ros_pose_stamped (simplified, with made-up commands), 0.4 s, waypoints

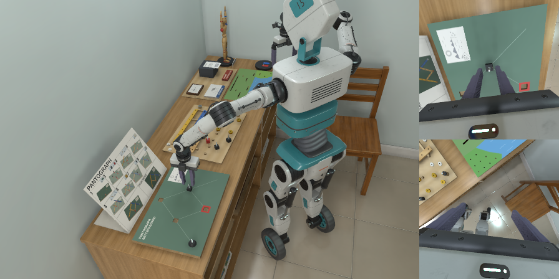R 417 -143 331, 0 0 -100, 0 -100 0, 128. L 107 641 73, 0 0 -100, -71 -71 0, 36. Base. Camera -998 996 1344, 69 -31 -66, -47 -88 -8
right_pose: {position: {x: 0.4169, y: -0.1431, z: 0.3314}, orientation: {x: 1.000, y: 0.000, z: 0.000, w: 0.000}}
right_gripper: {position: 0.1280}
left_pose: {position: {x: 0.1067, y: 0.6407, z: 0.0731}, orientation: {x: -0.924, y: 0.382, z: -0.001, w: 0.001}}
left_gripper: {position: 0.0360}
base: {forward: 0.0000, left: 0.0000, turn_left: 0.000}

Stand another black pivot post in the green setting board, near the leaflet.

right_pose: {position: {x: 0.4172, y: -0.1422, z: 0.3313}, orientation: {x: 1.000, y: 0.000, z: 0.000, w: 0.000}}
left_pose: {position: {x: 0.1359, y: 0.5923, z: 0.1008}, orientation: {x: -0.947, y: 0.321, z: 0.001, w: -0.002}}
